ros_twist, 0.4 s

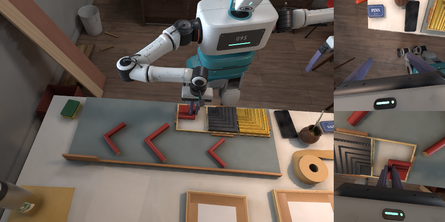R 332 -231 53, 1 0 -100, -24 -97 0, 14. L 291 365 212, 0 0 -100, 0 -100 0, 128. Base. Camera 871 -448 975, -52 8 -85, 17 99 -1

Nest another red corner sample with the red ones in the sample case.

right_twist: {linear: {x: -0.001, y: 0.000, z: 0.001}, angular: {x: 0.01, y: -0.01, z: -0.01}}
right_gripper: {position: 0.027}
left_twist: {linear: {x: 0.000, y: 0.000, z: 0.000}, angular: {x: 0.00, y: 0.00, z: 0.00}}
left_gripper: {position: 0.128}
cmd_vel: {linear: {x: 0.000, y: 0.000}, angular: {z: 0.000}}
